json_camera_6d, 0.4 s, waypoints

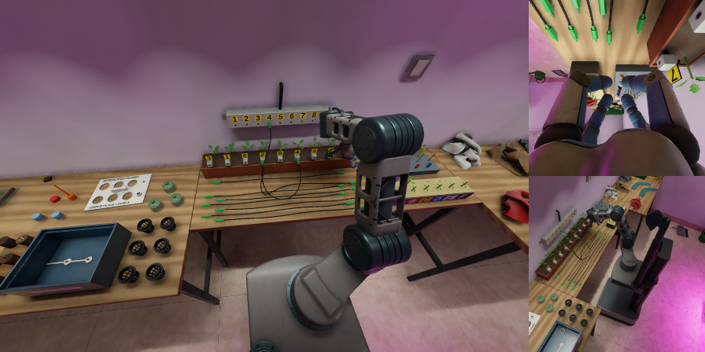R 427 -77 788, 61 42 67, 45 -88 14, 29, tips 0 -24 158, 24 0 157, 0 24 157, -24 0 157. Base. Head -8 50. Camera 725, 0 -64 -77
{"arm": {"position": [0.427, -0.077, 0.788], "rotation": [-0.654, -0.211, 0.726, 0.445, -0.884, 0.144], "gripper": 0.029, "thumb": [0.000, -0.024, 0.158], "index": [0.024, 0.000, 0.157], "middle": [0.000, 0.024, 0.157], "ring": [-0.024, 0.000, 0.157]}, "base": [0.000, 0.000, 0.000], "head": [-0.140, 0.872]}

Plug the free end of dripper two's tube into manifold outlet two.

{"arm": {"position": [0.447, -0.017, 0.871], "rotation": [-0.605, -0.250, 0.756, 0.502, -0.857, 0.119], "gripper": 0.029, "thumb": [0.000, -0.024, 0.157], "index": [0.025, 0.000, 0.157], "middle": [0.000, 0.024, 0.157], "ring": [-0.024, 0.000, 0.157]}, "base": [0.000, 0.000, 0.000], "head": [-0.141, 0.871]}
